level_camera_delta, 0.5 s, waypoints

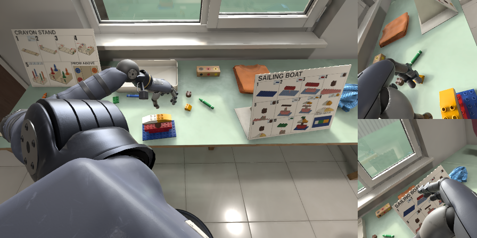R 369 219 190, -53 53 66, 77 -3 64, 96, tips 15 -12 123, 21 106 124, 4 106 125, -13 107 122, -28 104 102. L -59 551 475, 3 100 -1, -92 2 -39, 53, tips 15 -13 125, 23 -82 126, 7 -81 125, -10 -41 65, -22 -40 59. Base. Head 49 54. Camera 1455, 0 81 58, 100 0 0

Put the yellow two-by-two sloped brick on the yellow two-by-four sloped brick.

R500500500 L565538561489436490494t500497500i500504500m500502500r500500501l501501500 B500500500
